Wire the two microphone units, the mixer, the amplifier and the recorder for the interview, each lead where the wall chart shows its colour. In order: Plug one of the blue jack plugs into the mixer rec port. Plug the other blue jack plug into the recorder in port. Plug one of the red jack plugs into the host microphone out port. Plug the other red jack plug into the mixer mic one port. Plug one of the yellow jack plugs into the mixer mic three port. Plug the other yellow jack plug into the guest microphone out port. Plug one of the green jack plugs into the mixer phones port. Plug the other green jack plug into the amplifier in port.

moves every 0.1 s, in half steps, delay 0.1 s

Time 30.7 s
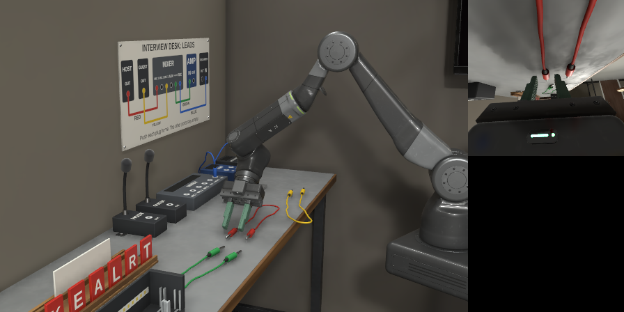C513 R498629603475571434593500465035e566513619

hold
hold
R502498500500500500465
hold
hold
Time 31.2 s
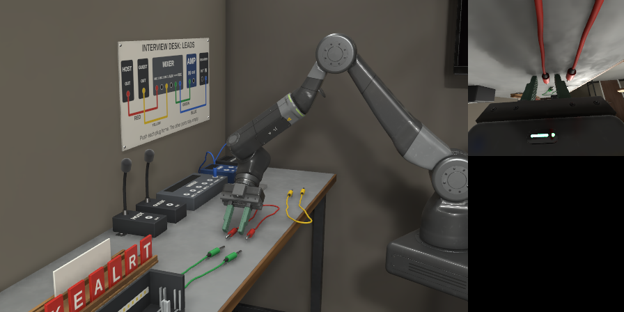C513 R498631603475571434593500464035e565514619

hold
hold
hold
hold
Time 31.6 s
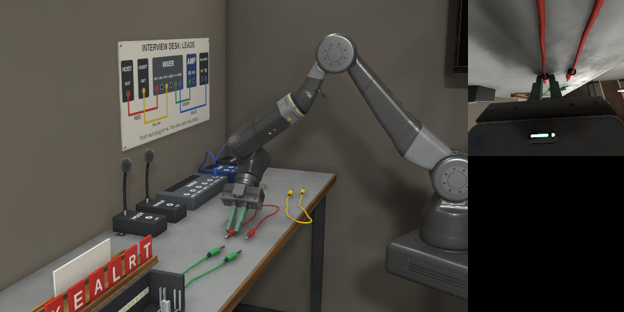C513 R498631603475571434593500464013e565514619

hold
hold
hold
R504498502
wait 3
R502472500
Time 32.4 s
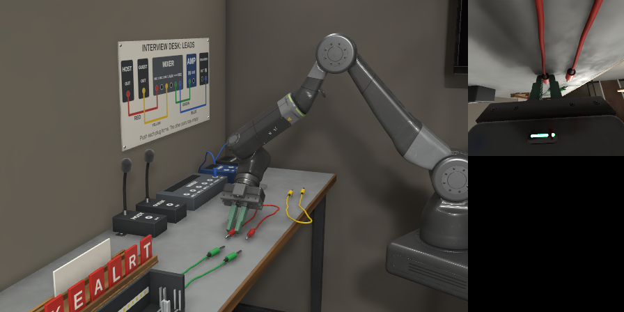C513 R498631604475571434593500464013e565514620

R502444500504498502500
R498426498518490504500
R492422497531480509500
R484424496539474510500
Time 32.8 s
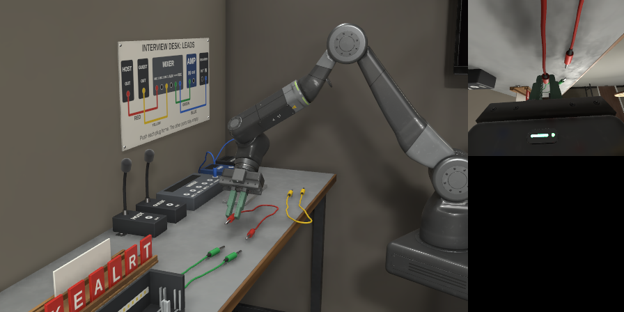C513 R498618603476576440595506470013e571507616

R479430494541474512500
R473440488543474512500
R466450485543474512500
R458462482543474512500
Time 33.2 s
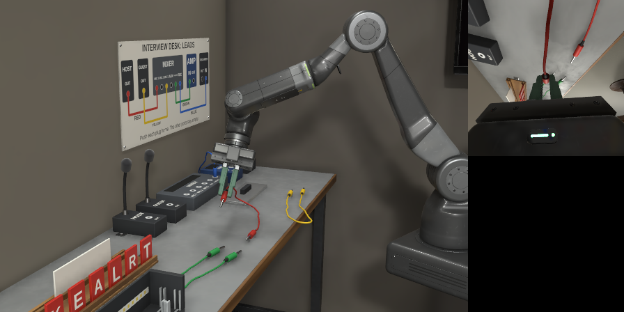C513 R492604601479590462598520494013e580500606

R454474480541474512500
R451486487541474514500
R447492497543474514500
R444494503543474514500
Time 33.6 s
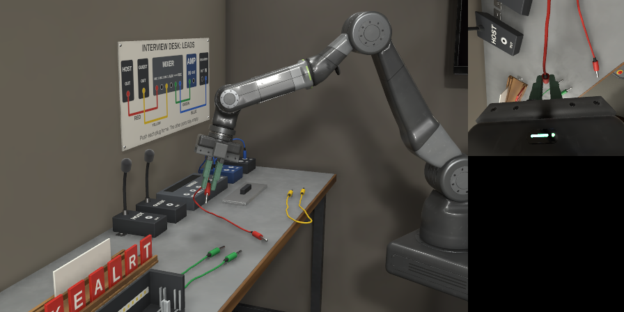C513 R481599598476596488594527522013e578501597

R445496509541474512500
R445496511541474512500
R445498513543474514500
R441500516543474514500
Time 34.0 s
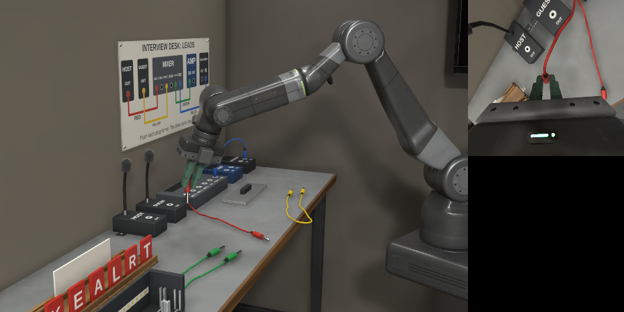C513 R468598600467593513584523549013e573506590

R439500518541474512500
R438506520541474512500
R436510520541474514500
R440522520539478512500
